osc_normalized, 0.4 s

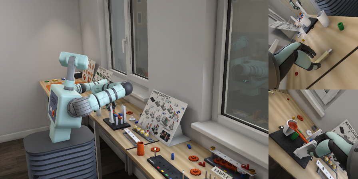R 392 87 141, 0 0 -100, 100 7 0, 11, tips 13 29 104, 20 53 104, 3 52 103. L 529 500 37, 0 0 -100, 0 100 0, 29, tips 12 -19 105, 18 -60 105, 4 -60 105. Base. Camera -274 -1656 816, 43 86 -27, 89 -46 -3

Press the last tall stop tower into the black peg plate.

[-0.001, -0.003, -0.030, 0.000, 0.000, 0.000, 1.00, 0.000, 0.000, 0.000, 0.000, 0.000, 0.000, 0.000, 0.000, 0.000, 0.000, -0.002, -0.001, 0.000, 0.000, 0.000, 0.30, 0.000, 0.000, 0.000, 0.000, 0.000, 0.000, 0.000, 0.000, 0.000, 0.000, 0.000, 0.000]
